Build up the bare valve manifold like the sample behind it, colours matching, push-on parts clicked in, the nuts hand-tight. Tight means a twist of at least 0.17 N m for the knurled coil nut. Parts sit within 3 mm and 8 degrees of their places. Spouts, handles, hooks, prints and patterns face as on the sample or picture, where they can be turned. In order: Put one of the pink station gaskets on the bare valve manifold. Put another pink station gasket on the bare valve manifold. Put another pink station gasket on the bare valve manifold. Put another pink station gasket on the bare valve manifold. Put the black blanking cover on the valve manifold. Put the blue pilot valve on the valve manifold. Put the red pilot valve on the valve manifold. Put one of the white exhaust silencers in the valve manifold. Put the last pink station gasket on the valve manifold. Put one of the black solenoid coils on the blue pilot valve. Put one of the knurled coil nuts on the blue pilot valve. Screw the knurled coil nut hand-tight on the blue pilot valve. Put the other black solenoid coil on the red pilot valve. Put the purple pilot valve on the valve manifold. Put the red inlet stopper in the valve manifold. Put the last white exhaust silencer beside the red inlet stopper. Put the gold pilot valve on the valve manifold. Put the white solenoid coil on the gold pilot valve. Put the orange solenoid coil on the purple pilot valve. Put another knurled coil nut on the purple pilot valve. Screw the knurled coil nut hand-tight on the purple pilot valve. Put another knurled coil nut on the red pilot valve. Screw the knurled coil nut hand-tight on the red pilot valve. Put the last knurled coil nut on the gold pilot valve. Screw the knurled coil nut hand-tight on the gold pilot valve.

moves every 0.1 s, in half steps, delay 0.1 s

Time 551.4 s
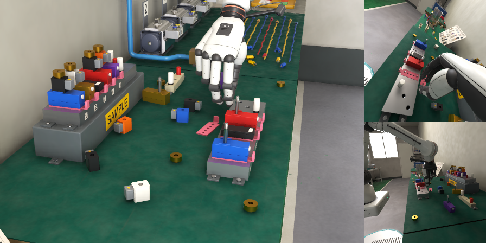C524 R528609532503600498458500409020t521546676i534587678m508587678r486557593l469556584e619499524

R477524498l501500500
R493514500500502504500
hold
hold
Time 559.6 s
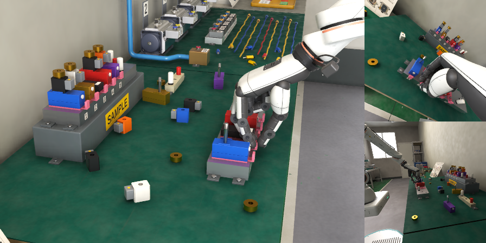C524 R541612480497600503403497524000t521555676i534575678m509575677r485561579l469560572e655493512

hold
R501500502t500505499i499498499m500497499
R501502502t500501500i500499500m500499500
Rt500499500i500501500m500501500
R501498502t500499500i500502500m500502500
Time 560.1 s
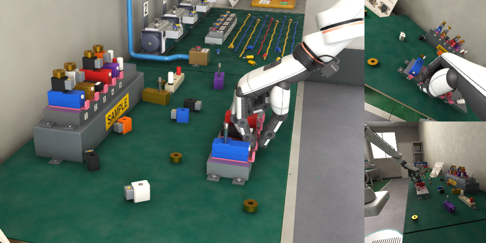C524 R541612480497600502403497524000t521554676i534576678m509575678r485561579l469560572e655493512

Rt500498500i500503500m500503500
R500494500t500497500i500503500m500503500
R500486500t500497500i500503500m500503500
R501474502i500504500m500505500r500498505l501497503
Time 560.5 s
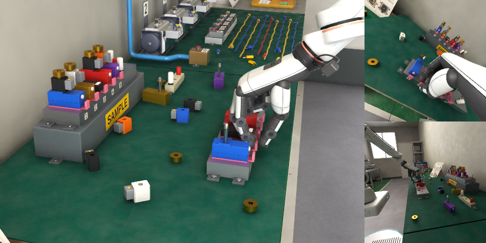C524 R541612480497600503403497524005t521552676i534579678m509578678r485561579l469560572e656493512

R501470502l500498504
R501472502i500503500r500497510l501497508
R503484501r500499506l501499505
Rr500500505
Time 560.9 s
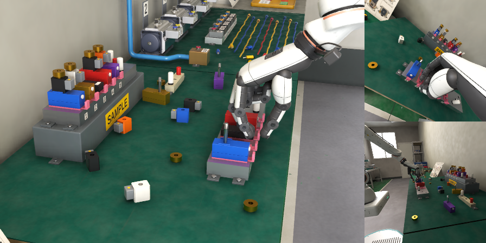C524 R541606481497600502403497524011t521550676i534583678m509583678r486558587l469556579e659494513

Rr500500503l501500502
Rr500500503l500500502
Rr500500503l500500502
Rr500499502l500500503
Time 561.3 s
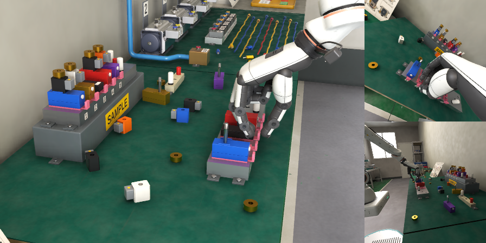C524 R541606480498600502403497524012t521550676i534583678m509583678r486558592l469556582e659494514

R498498501r500499502l501500502
R498498504
Rl501499501
hold
hold
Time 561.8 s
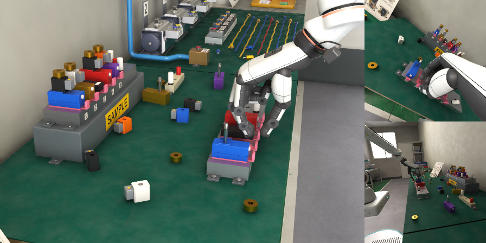C524 R541606481498600502403497524012t521550676i534583678m509583678r486557594l470555585e659494513

Rt500498501i500503501m500500499
R500500500t500484503i499519504m499491492
Rt500462504i496541504m498476465
Rt501450501i492553500m499479444
Rt501452496i492545495m501490442
Rt501468495i492525494m502500466
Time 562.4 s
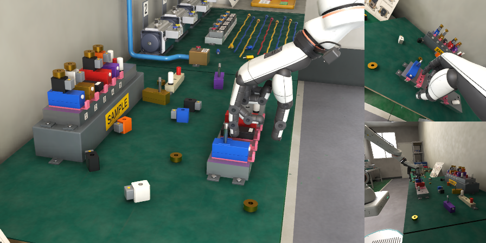C524 R541606481498600503403497524042t521525680i532613683m507564655r486557594l470555585e659494513

Rt500484496i495510496
Rm500501495
hold
hold
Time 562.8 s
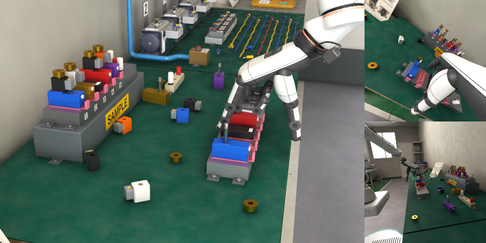C524 R541606481498600502403497524097t522484675i522644678m509560608r486557594l470555585e659494513

hold
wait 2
R501484502t500511502i499497500
R501468502t500517502i499491500
R500448504t500516501i500492500
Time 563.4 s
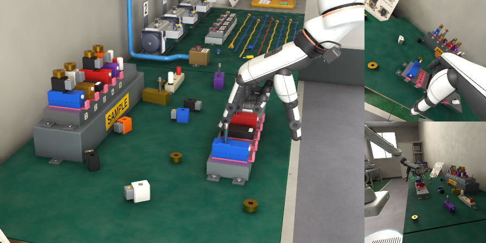C524 R541605481498600503403497524097t522484675i522643678m508562606r486557594l470555585e660494514

R497436511t500511500i500494499
R484436536t500510500i500493499
R471448563t500512500i500490500
R461466581499502498500t500511500i500490500
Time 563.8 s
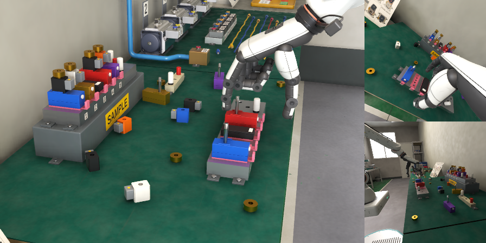C524 R540592484497600503403497524070t522505677i522630679m508562606r486557594l470555585e665495515

R460484586500504500500t500509500i500489500
R457496590500504500500t500509500i500490500
R458500592500504500500t500509500i500490500
R458502592t500509500i500489500
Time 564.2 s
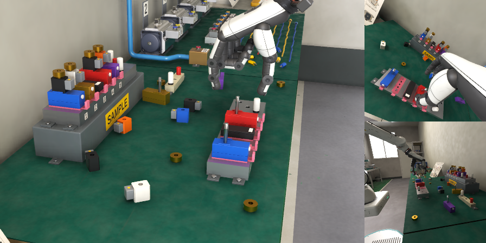C524 R531588502499600501403499525050t522517677i522616678m508562606r486557594l470555585e663494510

R460502591501504502500t500500499i500496499m500500499
R459502589t500515498i501483498m500500497r500500497l500501498
R459500589501504502500t500502500i500497500m500501500r500500501l500501500
R458502592t499503500m500500501r500500501
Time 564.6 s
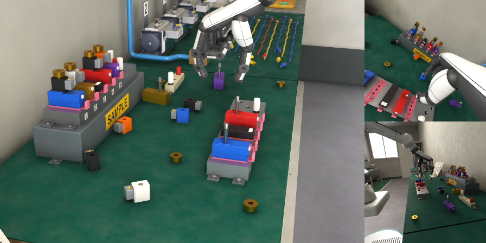C524 R522588521500600500404500527037t522525676i522606678m508562605r486557593l470555584e653493508

R460504591503504501500l501500501
R461516585t500499500
R464530582500504500500
R472556565
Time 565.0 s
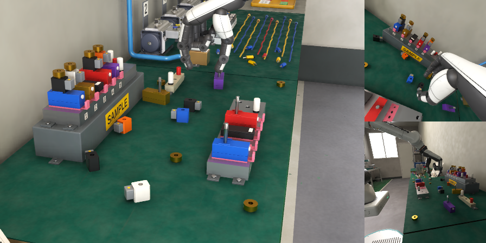C524 R513590540500600500404500528034t521528676i522605678m509562606r486557594l470556585e641493511

R481574545
R490580525
R496570512
R502552503
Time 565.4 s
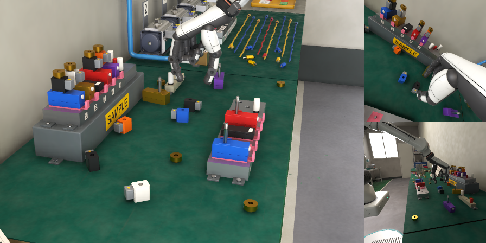C524 R507603550501600499404501529034t521528676i522605678m509562606r486557594l470556584e629495516

R503534501
R502516499
hold
hold
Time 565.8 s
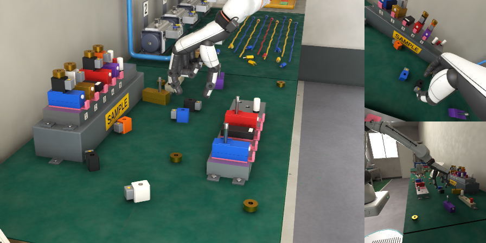C524 R507612551501600500404501529034t521528676i522605678m509562606r486557594l470556585e625496517

hold
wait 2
R503498498
hold
hold
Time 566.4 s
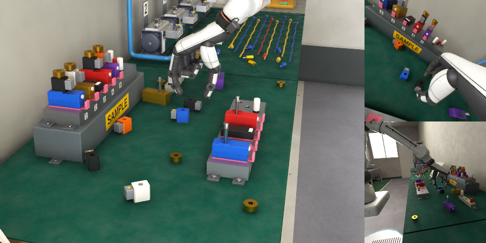C524 R507612550500600500404501530034t522528676i522605678m509562606r486557594l470556584e625496517

hold
R502510499
R502520499
R503526501
R501522502
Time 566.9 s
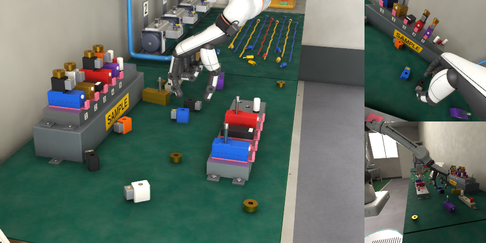C524 R507614550501600500404501530034t522528676i522605678m509562606r486557594l470556584e624497517

R501518502501500502500
R502514499
hold
hold
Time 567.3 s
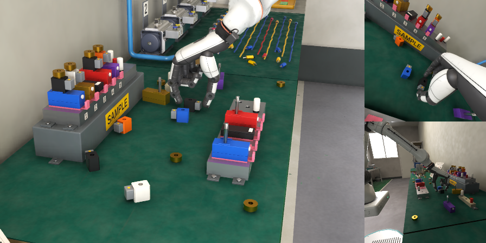C524 R507619550500600500404500529034t522528676i522605678m509562606r486557594l470556584e622497518

R503498501
hold
Rt500503500i500497500
Rt500505500i500494500
hold
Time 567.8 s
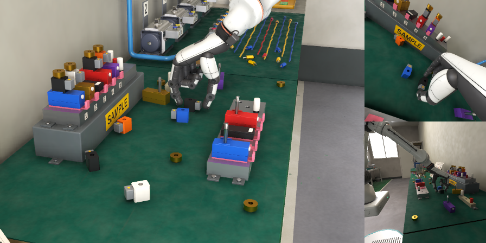C524 R507619550500600500404500529033t522529676i522604678m509562606r486557594l470556584e622497518

Rt499504500i499494499
Rt499503500i499494499
Rt500503500
Ri500497500r500500499
Rt501511498i501489498m500500496r500500496l500500497
Rt502519495i503481495m500499495l500500496
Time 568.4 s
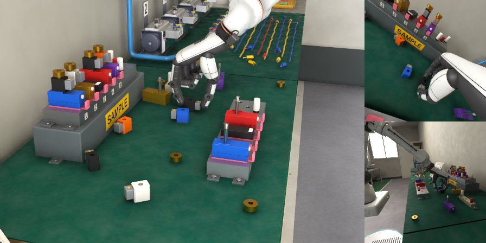C524 R507619550500600500404500529025t521534677i521598678m509561605r486557594l470556584e622497518

Rt502521495i503478494r500500496l501500496
Rt502522495i503477494m500500495r500500496l501501496
Rm500500495r500500496
Ri503478494r500501496l501501497
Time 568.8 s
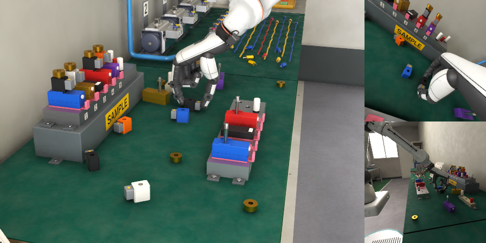C524 R507619550500600500404500529022t521535676i522596678m509561600r486557589l470556580e622497518

Rm500500496r500501496l500501497
Rm500500496r500501496l500501497
R500496500
R501484502m500501497r500501496l500501497
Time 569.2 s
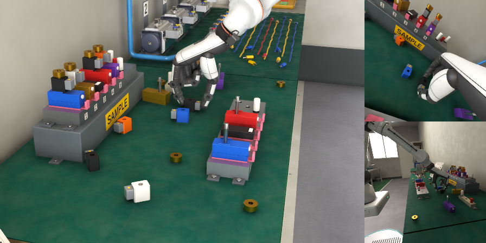C524 R507619550500600500404500529022t521535676i522596678m509561594r486558584l470558576e622497518

R502468499
R504444495m500502498r499502498
R505426485
R510422456m500502498r499502499
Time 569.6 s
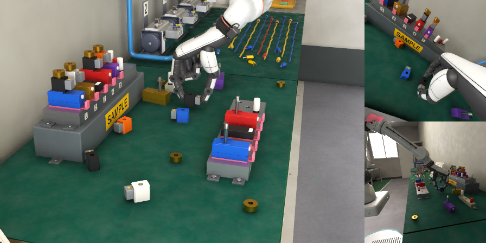C524 R507613550500600500404500530023t521535676i522596678m509562591r486559580l469559573e625496517

R517434426499498498500
R522452406
R525466400500498500500
R524476395500496500500
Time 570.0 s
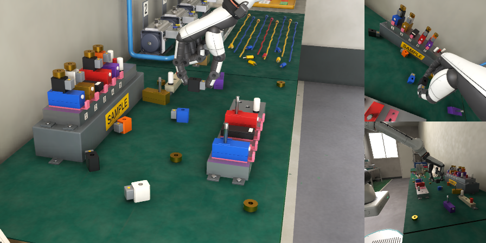C524 R510599536500600501404500529024t521535676i522596678m509564589r486560580l469559573e637494511

R525478393
R525478393497496499500
R525480393
R525480393
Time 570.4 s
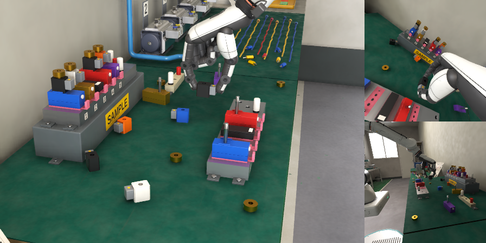C524 R516594514499600502404498527024t521535676i522596678m509564589r486560580l469559573e646493509

R527480392496496498500
R526480394
R523480394497496499500
R522484404
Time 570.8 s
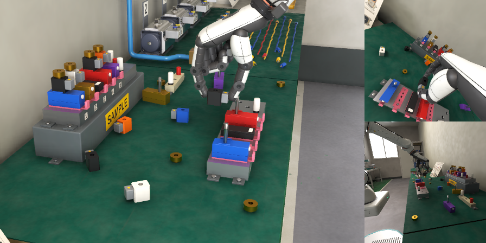C524 R521589491498600501403498526024t521535676i522596678m509564589r486560580l469559573e651493509

R521490416
R514502439
R508510464
R503508486497498499500
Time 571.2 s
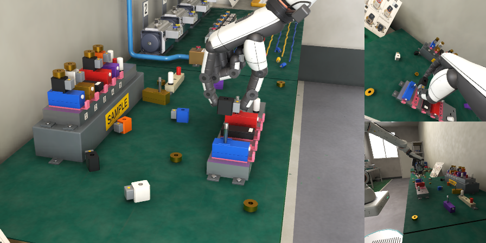C524 R525587473498600501403497525024t521535676i522596678m509564589r486560580l469559573e650493509

R502502496
hold
hold
hold
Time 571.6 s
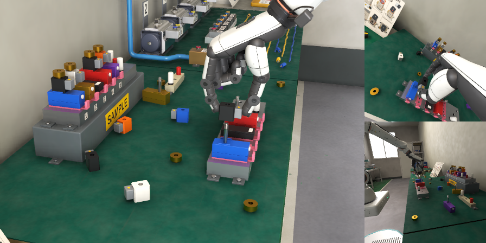C524 R525589471498600500403498524024t521535676i522596678m509564589r486560580l469559573e649493509

hold
hold
R502498503
hold
hold
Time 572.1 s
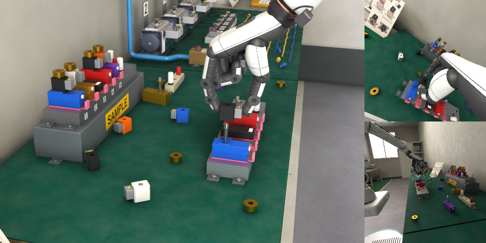C524 R525589471498600500403498524024t521535676i522596678m509564589r486560580l469559573e649493509

hold
R501508502502500499500
R501518502502502499500
R501524502
R501524502
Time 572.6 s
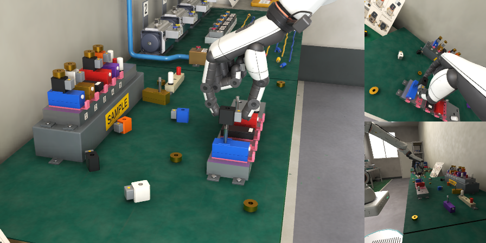C524 R525592471498600501403498525024t521535676i522596678m509564589r486560580l469559573e648493509

R501526502
R501530502
R501528502
R501524502
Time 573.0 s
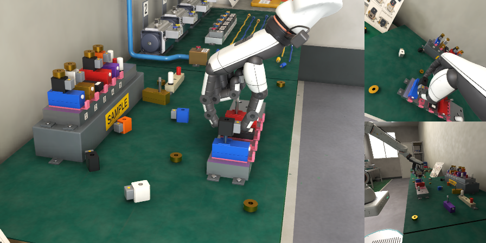C524 R525598471499600501403498525024t521535676i522596678m509564589r486560580l469559573e646493508

R501518502
R504514502
R504506502
R501500502
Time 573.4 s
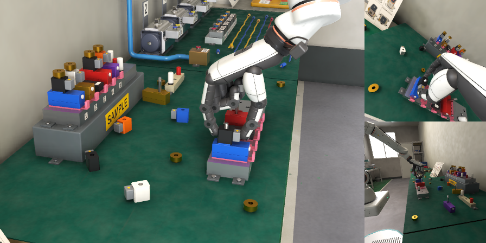C524 R525602471498600501403498525024t521535676i522596678m509564589r486560580l469559573e644493507

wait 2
R501500502t502517496i502484496r500501499
R501502502t500506499i500494499
Rt500499500i500501500r500499500
Rt500499500i500501500r500499500
R501500502t500498500i500502500
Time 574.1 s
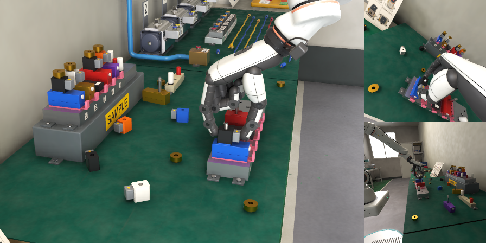C524 R525602471498600501403498525026t521534676i522598678m509564589r486560580l469559573e643493507

R501496502t500498500i500502500
R501486502t500495500i500504500m500499502r500500502l500499502
R501474502t500496500i500504500m500499508r500497504l501497504
R503468501t500498500m500499508r500498508l501497508
R503472501m500500509r500499506l500499505
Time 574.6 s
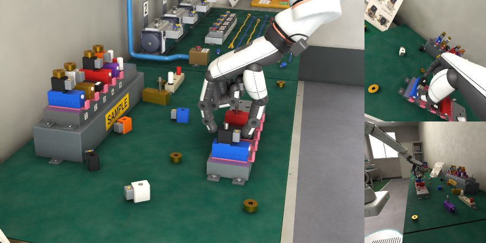C524 R525600471498600501403498525032t521530676i522602678m509563592r486559582l469558575e645493507

R501484502m500500508r500500504l500500503
R501494502m500499507r500500503l501500502
Rm500500503r500500503l501500502
R501498502m500500502r500500503l501500502
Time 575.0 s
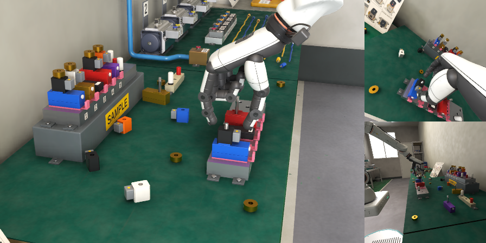C524 R525596471498600501403498525032t521529676i522604678m509562603r486557589l469556580e646493508

R501498502t500503500i499497500m500500502r500500504l500500504
R503490493t500505499i500495499m500500501r500500503l500500502
R506484480t501516497i501483497m500500497r500500499l501500499
R511494458t500502500i500496500m500500501r500500501l501500500
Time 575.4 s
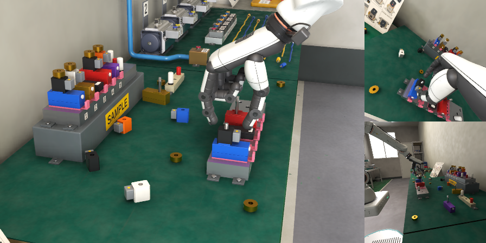C524 R525595471498600501403498525029t521532676i521602678m509562605r486557593l469556584e646493508

R515512437t501511498i501488498m500500498r500500498l501500498
R517530421501500497500t499492502i499508502m500500503r500500502l500500502
R519540413i499507501
R522546414499498498500
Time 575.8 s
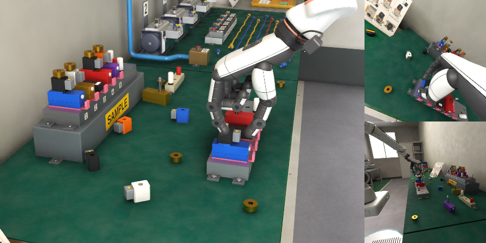C524 R528597458499600501403498525014t522541675i522591677m509562603r486557592l470556583e642493505

R520546419
R518546430
R514546447
R509538469
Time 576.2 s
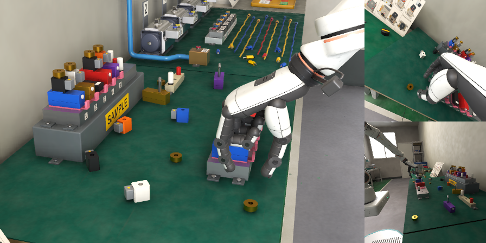C524 R532608440499600501403499525028t521533677i521601678m509562606r486557594l470556585e634495496

R503526486
R501512497
hold
R501498502
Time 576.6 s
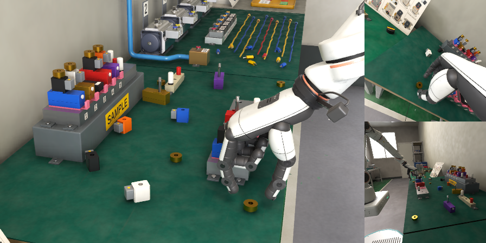C524 R533614435499600501403499525028t521532677i521601678m509562606r486557594l470556585e631496492

hold
R501500502t501503500i500496500
R501510502t501508499i501492499m500500499r500500499l500500499
R501520502t500503500i500497500r499500500l500499500
R501524502t501508498i501492498m500500498r500500499l500500499
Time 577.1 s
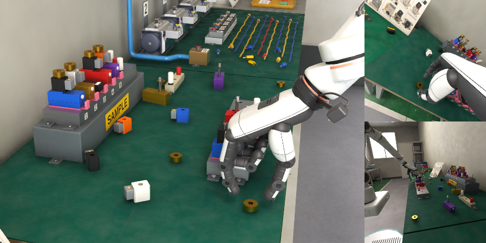C524 R533615435499600500403499524023t521535677i522597678m509562606r486557594l470556585e630496492

R502522503t499498500i499502500m500500501r500500501l501500501
R502518503t500498500
R501514502
Rt500498501
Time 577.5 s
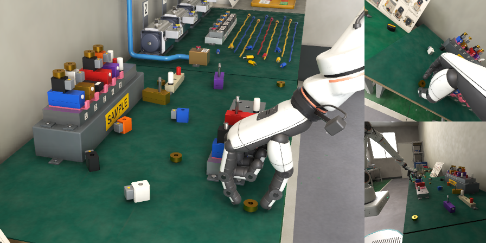C524 R533620435499600500403499524020t521538676i522596678m509562605r486557594l470556585e628497490

hold
Rr500500499
hold
Rt500504500i500498500
Rt500506500i500496500
hold
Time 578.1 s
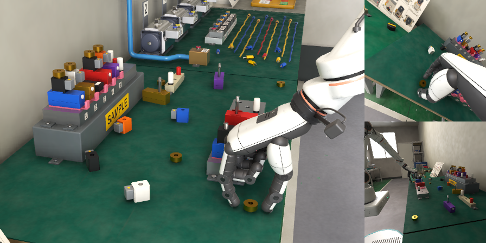C524 R533621435499600500403499524022t521536677i521597678m509562606r486557594l470556585e628497490

Rt500506500i500496500
Rt500506499i500496500
Ri500496500
Rt500505500i500496500
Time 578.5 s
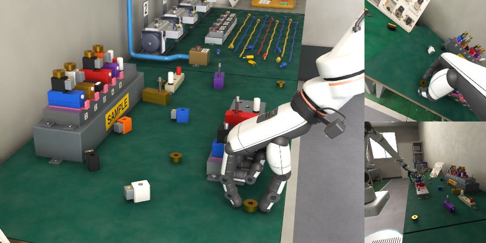C524 R533621435499600500403499524013t521542677i522592678m509562606r486557594l470556585e628497490

Rt500499500i500495500
Rt500501499i500497499m500500499l500500499
Rt501506498i501493498m500500496r500500497l500500497
Rt501513497i502490497m500499495r500500496l501500496
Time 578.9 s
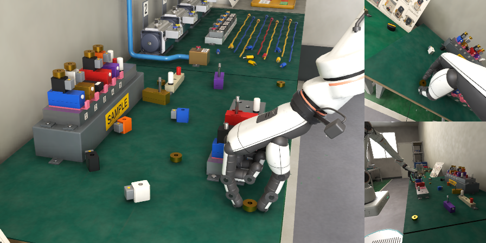C524 R533621435499600500403499524011t521544677i522589678m509562606r486557594l470556585e628497490

Rt501512497m500500495r500500496
Rt501512497i502489497m500500495r500500496l501501496
Rt500511497i501488497m500500495r500500496
Rm500500496r500500496l501501497
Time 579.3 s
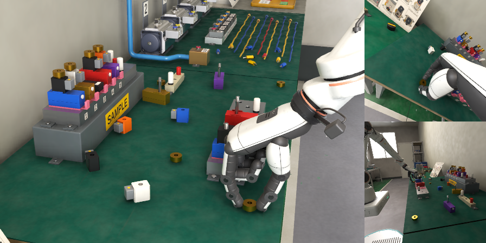C524 R533621435499600500403499525008t522547676i522589678m509562600r486557589l470556580e628497490

Rm500500496r500501496l500501497
Rm500500496r499501496l500501497
R501498502m500500496r499501496l500501497
R502488503m500500496r499501496l500501497
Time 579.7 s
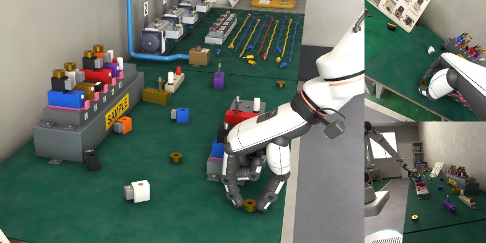C524 R533621435499600500403499524008t522546676i522589678m510562594r486558584l470558576e628497490

R501476506
R498458515m499501497r500502498l500501498
R493444526
R488436545
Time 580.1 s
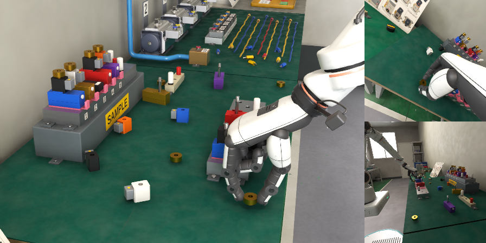C524 R533616436499600500403499525008t522546676i522589678m510562590r486559580l469559573e630496492

R484432562m500501499r499502499
R483434574
R483438579
R481442580
